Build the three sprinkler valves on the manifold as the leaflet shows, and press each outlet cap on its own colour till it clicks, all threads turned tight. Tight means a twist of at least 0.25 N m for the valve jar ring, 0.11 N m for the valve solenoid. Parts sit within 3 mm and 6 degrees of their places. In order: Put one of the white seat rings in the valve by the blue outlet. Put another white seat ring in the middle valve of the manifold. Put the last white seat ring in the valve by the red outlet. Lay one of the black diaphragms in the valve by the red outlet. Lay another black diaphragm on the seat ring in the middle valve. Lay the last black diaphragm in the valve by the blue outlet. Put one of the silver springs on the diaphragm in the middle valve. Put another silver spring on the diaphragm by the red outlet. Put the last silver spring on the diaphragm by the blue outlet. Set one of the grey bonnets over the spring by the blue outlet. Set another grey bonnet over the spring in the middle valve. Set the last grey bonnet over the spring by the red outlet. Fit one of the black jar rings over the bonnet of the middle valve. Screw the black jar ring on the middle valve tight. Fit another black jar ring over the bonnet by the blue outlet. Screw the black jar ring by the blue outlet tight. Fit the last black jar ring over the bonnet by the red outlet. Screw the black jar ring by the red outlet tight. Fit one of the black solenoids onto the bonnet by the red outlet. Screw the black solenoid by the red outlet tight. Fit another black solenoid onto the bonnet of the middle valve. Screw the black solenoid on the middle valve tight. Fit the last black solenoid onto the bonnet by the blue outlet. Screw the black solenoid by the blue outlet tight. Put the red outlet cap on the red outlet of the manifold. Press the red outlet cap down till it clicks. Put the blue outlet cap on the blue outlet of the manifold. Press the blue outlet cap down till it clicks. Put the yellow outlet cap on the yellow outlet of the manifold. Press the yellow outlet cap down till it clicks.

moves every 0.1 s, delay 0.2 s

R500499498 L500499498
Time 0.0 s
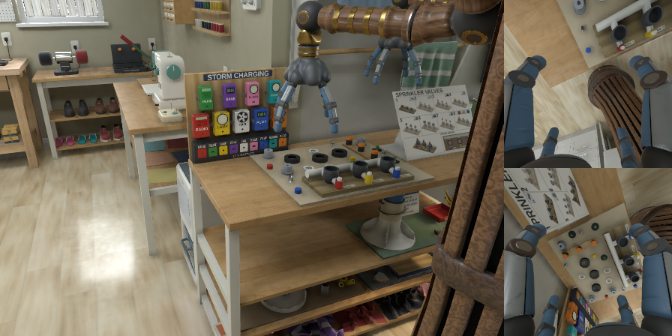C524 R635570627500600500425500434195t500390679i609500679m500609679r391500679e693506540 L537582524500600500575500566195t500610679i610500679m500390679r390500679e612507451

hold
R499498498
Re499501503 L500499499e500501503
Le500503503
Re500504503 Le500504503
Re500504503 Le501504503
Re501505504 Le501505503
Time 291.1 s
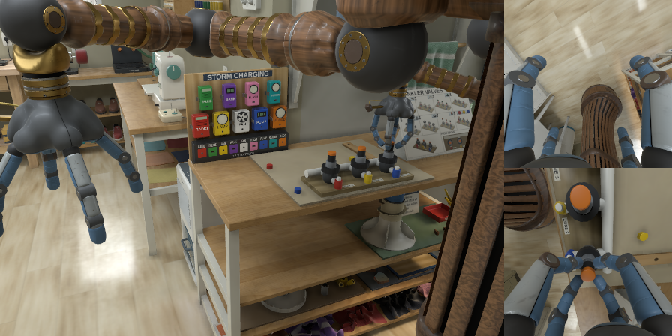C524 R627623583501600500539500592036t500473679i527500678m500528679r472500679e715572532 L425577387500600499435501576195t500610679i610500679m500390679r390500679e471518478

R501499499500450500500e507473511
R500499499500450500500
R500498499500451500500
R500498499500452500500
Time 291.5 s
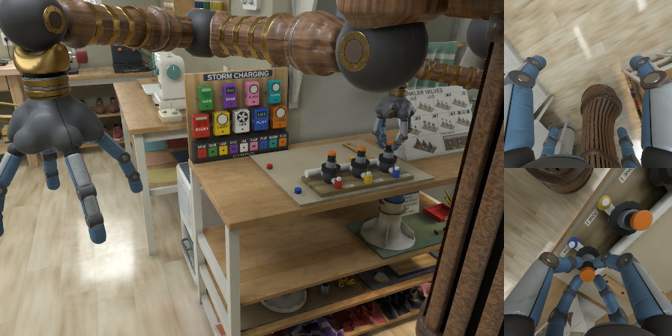C524 R627623583501600500472500596036t500473679i527500678m500528679r472500679e719559536 L425577387500600499435501576195t500610679i610500679m500390679r390500679e471518478

R500499499500453500500e502476510
R500499499500452500500
R500498499499452500500
R500499498499452500500
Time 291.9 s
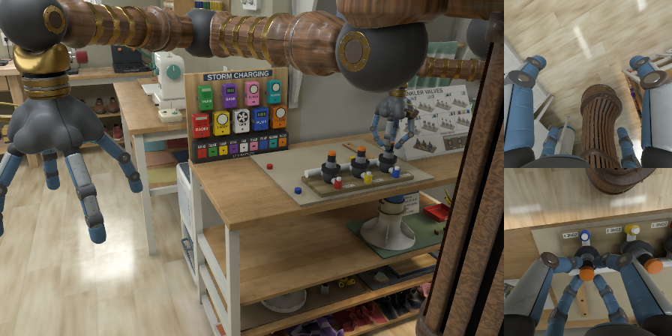C524 R627623583501600500409501542036t500472679i527500678m500528679r472500679e721548540 L425577387500600499435501576195t500610679i610500679m500390679r390500679e471518478

R501499499500452501500
R500499498500452501500e500478507
R500499498500452500500
R500498499501452500500
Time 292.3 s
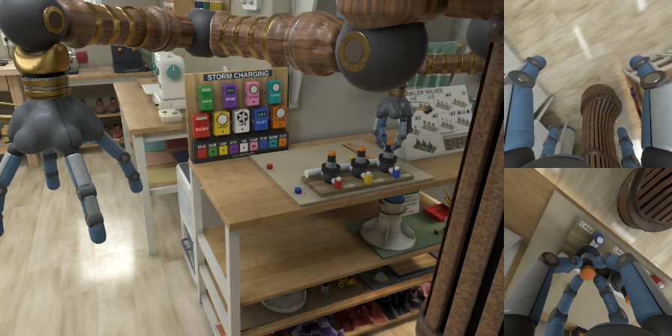C524 R627623584500600500405500469036t500472679i527500678m500528679r472500679e722539543 L425577387500600499435501576195t500610679i610500679m500390679r390500679e471518478

R500498499500452500500
R500498499500452500500
R500499499500452501500
R500499498500452500500t500504500i496500500m500495500r504500500e495482508
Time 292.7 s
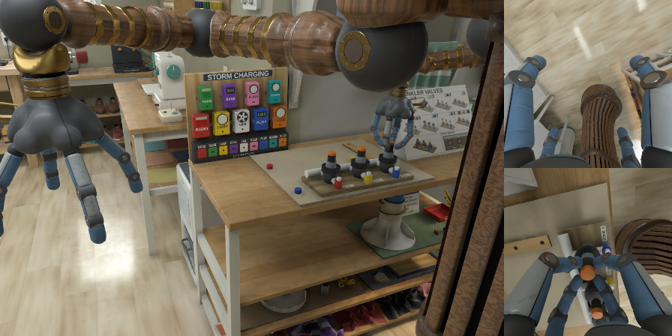C524 R627623583500600500451500413036t500472679i527500678m500528679r472500679e721529546 L425577387500600499435501576195t500610679i610500679m500390679r390500679e471518478

R500499498500452500500
R500499499500456500500t500504500m500495500r505500500
R500499499500473500500t500504500i496500500m500495500r505500500
R500498499500495501500t500504500i501500500m500495500r505500500
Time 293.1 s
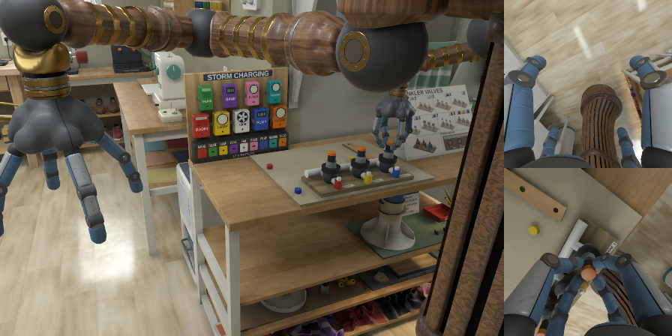C524 R627623583500600500524500403030t500475679i525500679m500525679r474500679e720522548 L425577387500600499435501576195t500610679i610500679m500390679r390500679e471518478

R500499499500520501500t500502500i501500500m500497500r505500500
R500499498500539500500t500499500m500500499r502500500e501513498
R500499499500547499500t500504498i492500497m499493496r505499497
R500499499501548499500t500509495i487500494m499487493r510499494
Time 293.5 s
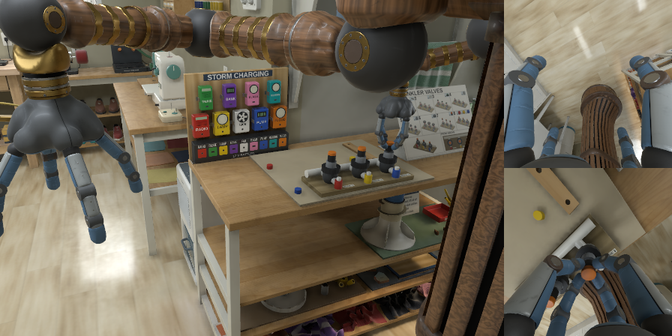C524 R627623583499600500534500406025t500478679i525500679m501522680r479501679e720521548 L425577387500600499435501576195t500610679i610500679m500390679r390500679e471518478

R500499499501548500500t500512494i484500493m499484492r514499492
R500499498500548500500i486500493e502516496
R500499498500548500500m500486493
R500499498500548500500
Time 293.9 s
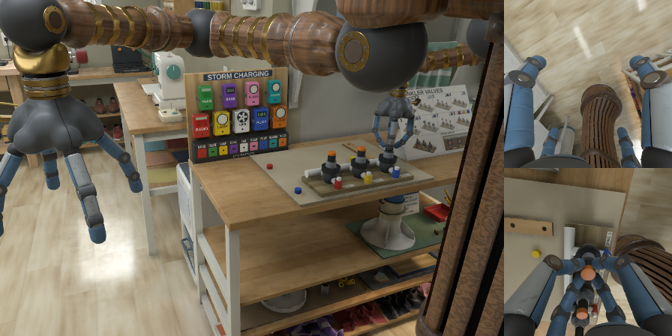C524 R627623583500600500471500404023t500478679i523500678m500521678r480500679e721529546 L425577387500600499435501576195t500610679i610500679m500390679r390500679e471518478

R500498498500548500500
R500499498500548500500
R500499498500548500500e497519497
R500498497500548500500
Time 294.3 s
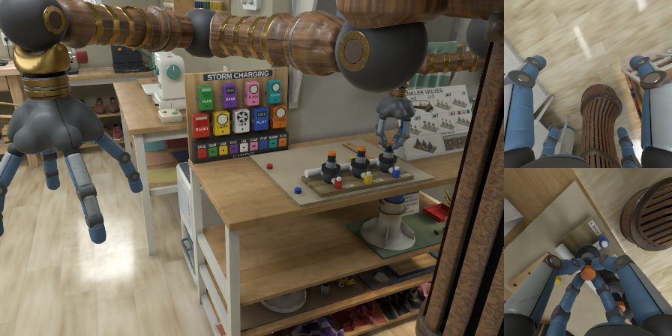C524 R627623584500600500409500458022t500478679i522500678m500520678r480500678e722537543 L425577387500600499435501576195t500610679i610500679m500390679r390500679e471518478

R499498497500547500500
R499499497500547500500i487499494m501486493r514499492
R499499497500548500500e494521496
R499498497500548500500
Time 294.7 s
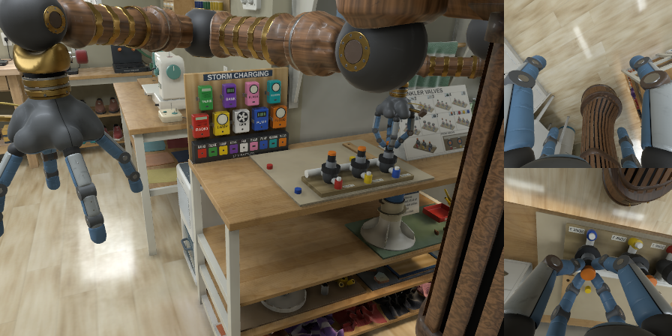C524 R627623584500600501405500530022t500478679i522500678m499520678r480500679e722546540 L425577387500600499435501576195t500610679i610500679m500390679r390500679e471518478

R499498497500548500500
R499499497499549500500
R498499497500549500500e491525495
R498498497500550500500
